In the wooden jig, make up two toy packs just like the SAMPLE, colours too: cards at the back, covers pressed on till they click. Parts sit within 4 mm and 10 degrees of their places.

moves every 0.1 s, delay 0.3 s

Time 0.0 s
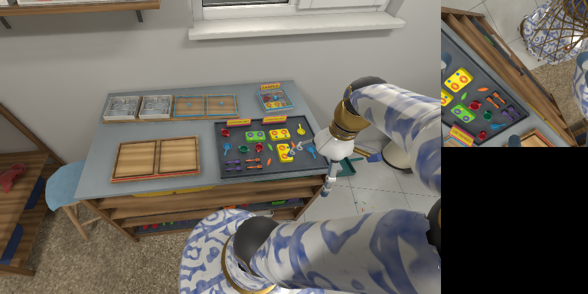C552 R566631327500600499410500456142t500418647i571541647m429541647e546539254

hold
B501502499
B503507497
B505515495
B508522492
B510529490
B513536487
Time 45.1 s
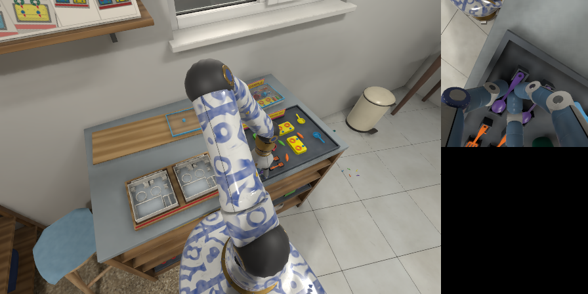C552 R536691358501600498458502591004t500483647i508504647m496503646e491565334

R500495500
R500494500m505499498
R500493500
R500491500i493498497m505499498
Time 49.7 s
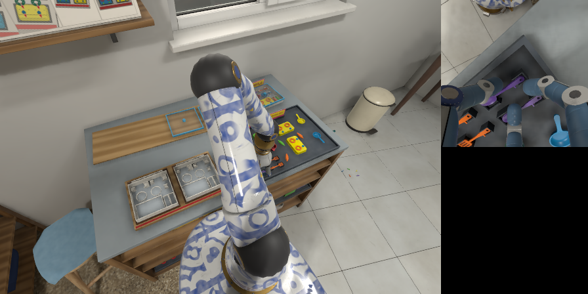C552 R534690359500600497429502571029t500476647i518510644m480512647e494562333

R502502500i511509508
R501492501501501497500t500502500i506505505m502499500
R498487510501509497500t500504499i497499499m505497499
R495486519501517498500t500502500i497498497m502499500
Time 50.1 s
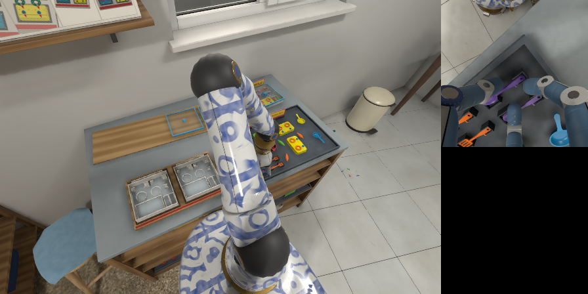C552 R534689359500600497429502571029t500476647i518510646m480512647e494562333

R496498520501522498500i497497497e482513505
R498512515501523498500e486520511
R498513508501515499500
hold
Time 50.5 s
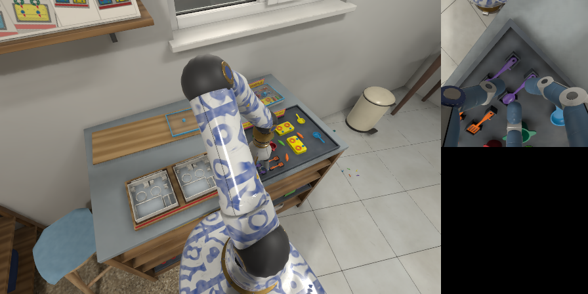C552 R534684362502600498439503579026t500479646i518512648m483510646e490561330

hold
R500500500500500500500
hold
hold
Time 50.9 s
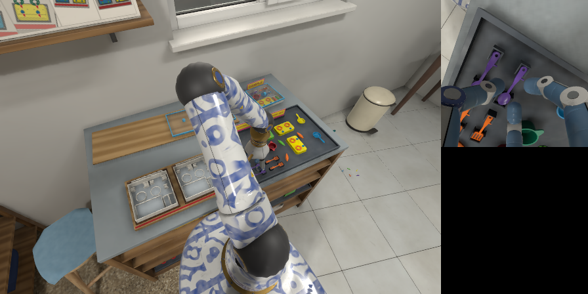C552 R533688366503600499458503591026t500479647i518510647m482510647e486566333

R499505502499500502500
R497509503499500503500
R498511502
R499509501
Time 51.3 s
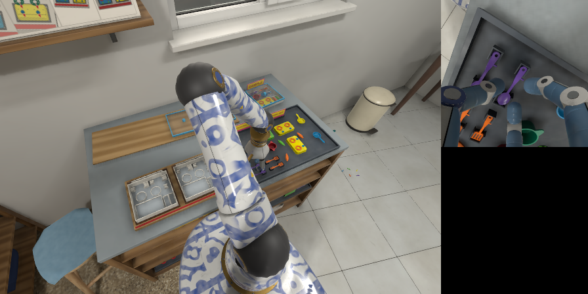C552 R533688367503600498458503591026t500479647i518510647m482510647e486566334

R500505500
R500504500
hold
Rm499501501
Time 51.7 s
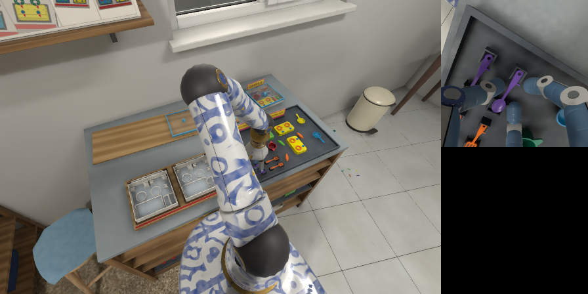C552 R532692368501600498458502591025t500479647i518510646m483510646e488569336

Rt500503500i497500500m501500501
R500501500t500505500i496498500m503499501
R500499499t500505500
R499499499t500500499i496498500m504498500
R499499500t500499499i496498500m505497500
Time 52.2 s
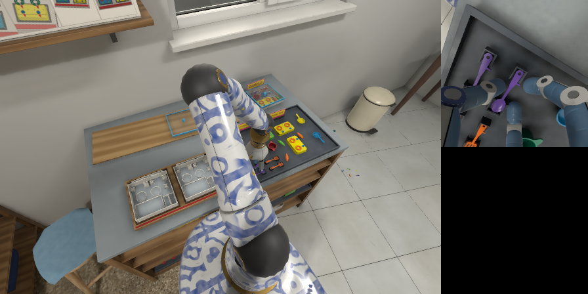C552 R532692368501600498458502591023t500480647i517510646m483510646e488569336

Ri496498500m500499500
Ri496498500
Ri496498500
Ri496498500
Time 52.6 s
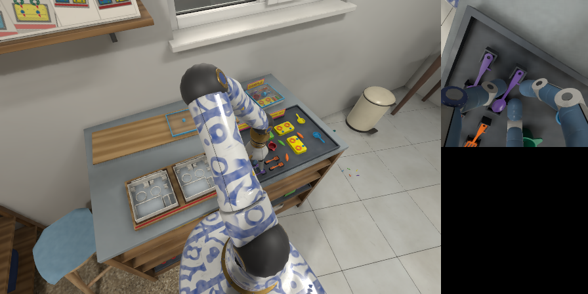C552 R532691367501600498458503591017t500480646i513507647m487508647e488568336

Ri496497500
R501500500i495497500
R501500499i499499499m502499499
R501500499t500501500i499500499m503498499
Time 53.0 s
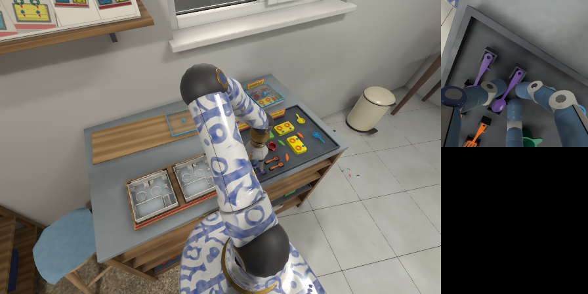C552 R532691367501600498458503591015t500480646i508505647m486508647e488568336

R501500499
hold
Rt500501500
hold
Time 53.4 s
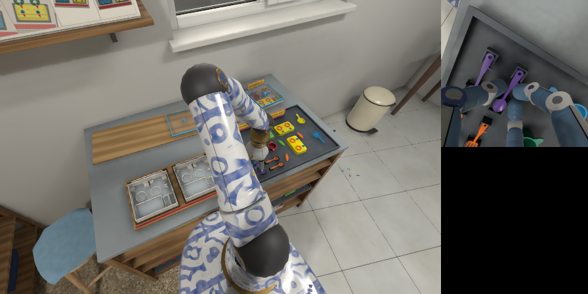C552 R532691367501600498458503591012t500481646i506503646m487509647e488568336

Rm502497499
hold
hold
R500499500t500499499i504502500m499499499
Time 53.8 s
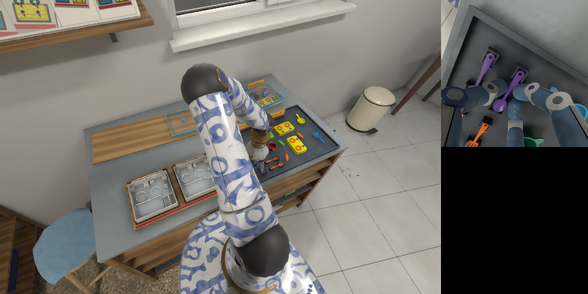C552 R532691367501600498458503591011t500481646i506504646m487509647e488568336

R499499500t500495500i512506501m493502500
R498499501t500493501i516509501m490504500
R498499502i514508500m490504500
R498500503t500496500i508505500m494503500
Rm498501500
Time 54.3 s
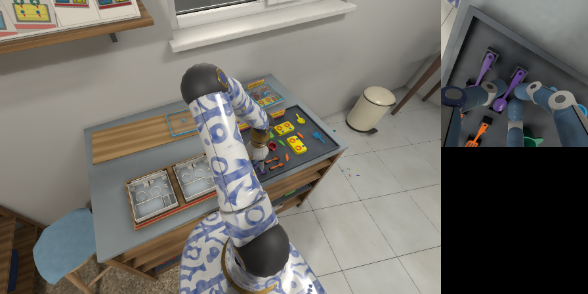C552 R532691367501600498458503591016t500480646i509506646m486509646e488568336

R499500501
Rt500504500i498499500m502499500
Rt500505500i496497500m504498500
Rt500505500m504498500
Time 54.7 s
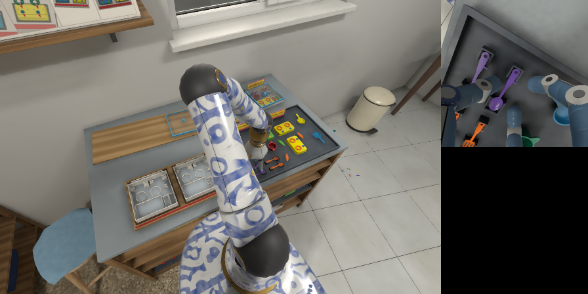C552 R531691368501600498458503591037t500474647i522513646m477513647e488568336

Rt500505500i496497500m504498500
Rt500499500i496498500m504498500
Rt500499500i496498500m504498500
Ri496498500m504497500
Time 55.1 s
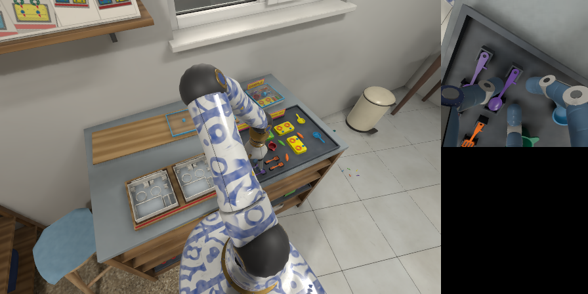C552 R531691368501600498458503591030t500477647i520511647m480511647e488568336

Ri496498500m504497500
Ri496498500m504497500
Ri495497500m505498500
Ri495497500m505498500
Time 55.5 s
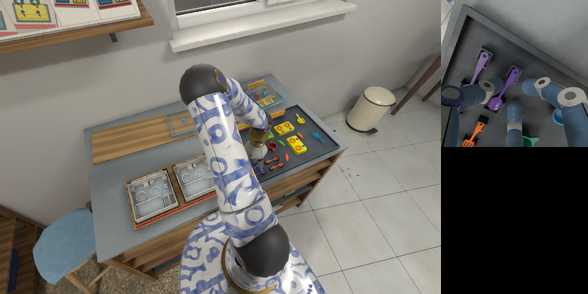C552 R531691368501600498458503591023t500477647i515509647m484509647e488568336

Ri495497500m505497500
Ri495497500m505497500
Ri495497500m505497500
Rt500503499i498499499m502499499
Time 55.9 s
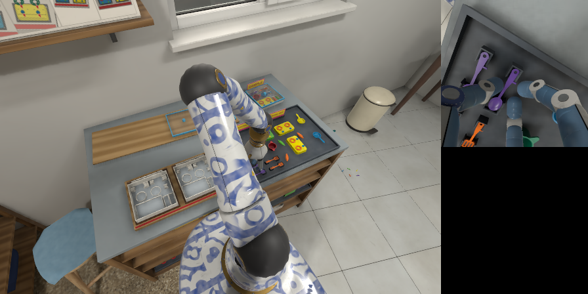C552 R531691368501600498458503591015t500477647i510506647m490506647e488568336

Ri499500498
Rt500504499i497499498m503499498
Ri497499499
hold
hold
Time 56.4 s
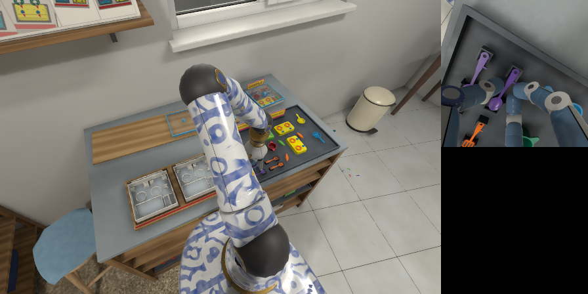C552 R531691368501600498458503591009t500478647i507503647m493503647e488568336

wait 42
R500500500
hold
R501501499
hold
R501500499
R501500498
hold
R501500499
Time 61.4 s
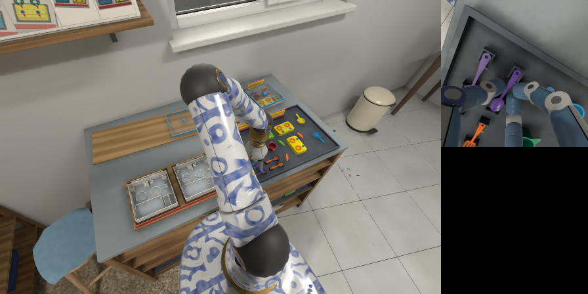C552 R532691368501600498458503591007t500479647i506503647m493503647e488568336

R501500498
hold
hold
hold
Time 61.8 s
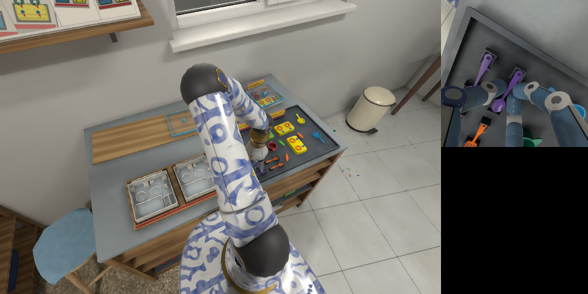C552 R532691367501600498458503591007t500481646i507503647m494504647e488568336

R501501499t500503499i495498497m504496497
hold
R500501499i494498497m505496497
R500501499
hold
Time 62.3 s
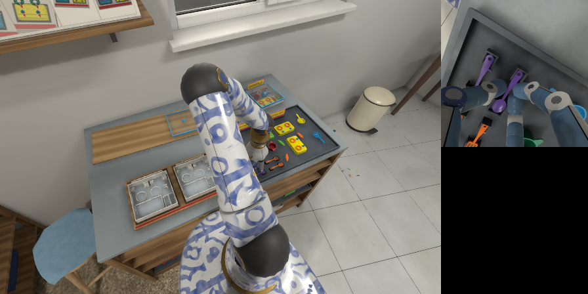C552 R532691367501600498458503591006t500481646i507503647m494504647e489568336

hold
Ri494497497
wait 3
R500499499
R501497499
R501496500
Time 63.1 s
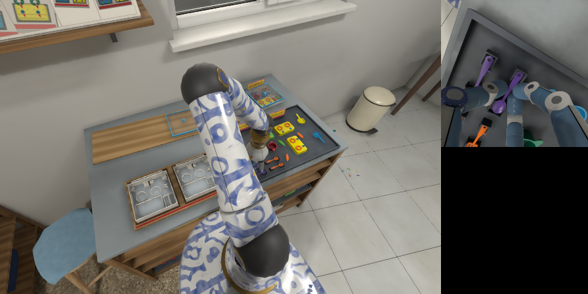C552 R532691367501600498458503591005t500482646i506503647m495504646e489568336

R500495500i495498498m504497498
R500495500
R500494500e496499498
R500493500
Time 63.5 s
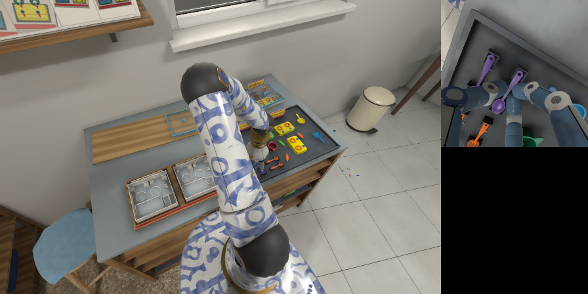C552 R532690366501600498458503591005t500482646i506502647m494503646e488567335

R500493500m505499498
R500494500t500502501i497501500m503500500
hold
R500499500t500503501
